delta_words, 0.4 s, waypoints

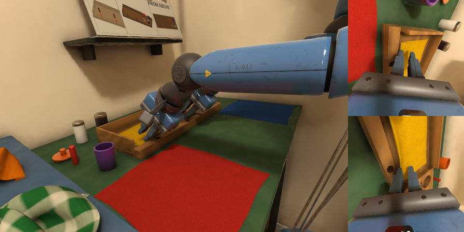R 26 207 618, -53 75 40, -59 -67 45, 15. L -89 207 467, -53 75 40, -60 -67 45, 15. Base. Camera 249, -2 33 94, 100 6 0

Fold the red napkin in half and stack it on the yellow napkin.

R right 24 up 34 near 21 tipright 1 L right 24 up 34 near 20 tipright 1
